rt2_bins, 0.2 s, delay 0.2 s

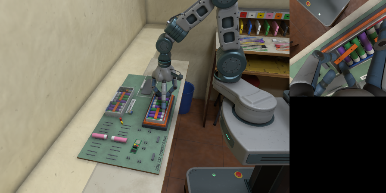R 404 -202 54, 0 0 -100, 100 -5 0, 17, tips 0 -18 158, 126 0 136, 0 18 157, -20 0 125. Base. Camera 458 687 686, 4 -81 -59, -100 -2 -3

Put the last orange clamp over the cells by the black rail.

0 128 128 128 128 128 128 242 128 128 128 128 128 128 128 128 128 128 128 128 128 128 128
